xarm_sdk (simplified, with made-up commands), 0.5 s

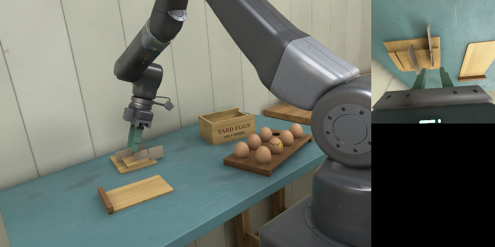R 685 104 71, 7 37 -93, -98 18 0, 34. Base. Camera -143 460 405, 79 -53 -30, -59 -80 -11
arm.set_servo_cartesian([684.6, 103.8, 71.4, -179.8, 21.8, -100.3])
arm.set_gripper_position(260)
base.move(0.0, 0.0, 0.0)

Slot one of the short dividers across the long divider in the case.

arm.set_servo_cartesian([683.9, 94.9, 77.8, -181.1, 61.0, -101.1])
base.move(0.0, -0.1, 0.0)
